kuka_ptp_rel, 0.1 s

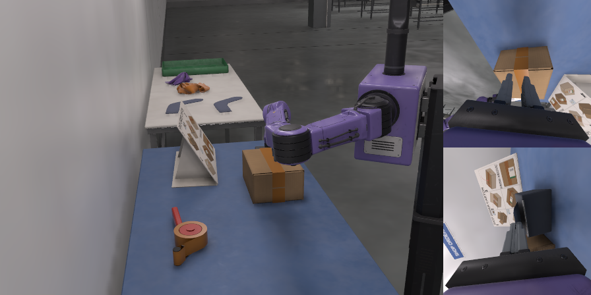R joints 159 101 -24 109 74 -32 93, 488 -331 103, 88 45 -17, -15 -8 -99, 0. L joints 85 63 89 132 -71 -70 10, 392 94 209, 9 -46 -89, 98 22 -1, 22. Torso joints 773. Base. Camera -108 1552 822, 42 -84 -35, -90 -44 -4

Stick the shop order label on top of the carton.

R: PTP_REL {A1 -0.50, A2 -8.05, A3 -2.51, A4 2.74, A5 8.49, A6 -6.78, A7 0.48}
L: PTP_REL {A1 1.09, A2 -4.78, A3 -0.17, A4 -0.35, A5 -2.34, A6 -1.95, A7 9.90}
